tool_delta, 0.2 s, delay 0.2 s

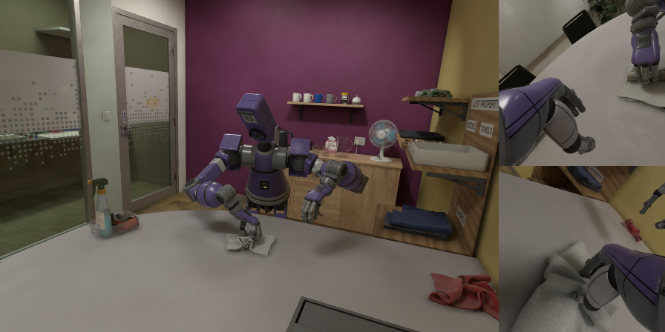R 27 596 1192, 2 100 -9, 100 -2 -3, 10, tips 16 37 123, 23 63 125, 4 63 125, -13 60 122. L 259 453 1110, -7 100 -6, 75 9 66, 47, tips 15 -16 124, 21 -78 125, 4 -78 125, -12 -78 121. Base. Camera 617, 1 22 97, 100 -4 0

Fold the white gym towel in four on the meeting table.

R501502503500500500502t499493502i498501500m499502500r500505499 L500500500t500500500i500500500m500500500r500499500 B500500500
